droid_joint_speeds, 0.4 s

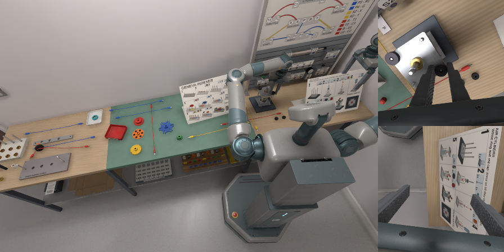R joints 152 63 -129 100 -62 105 -59, 484 -473 346, 0 0 -100, 100 0 0, 128. L joints 101 2 -92 78 -79 91 63, 604 -105 159, 0 0 -100, -24 -97 0, 25. Torso joints 610. Base. Camera -378 445 1192, 58 6 -82, -2 -100 -8

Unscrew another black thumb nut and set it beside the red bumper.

[0.00, 0.00, 0.00, 0.01, 0.00, 0.00, 0.00, 0.00, 0.09, -0.01, -0.15, 0.00, 0.12, -0.11, 2.00, 1.00, 0.002, 0.000, 0.000, 0.000]
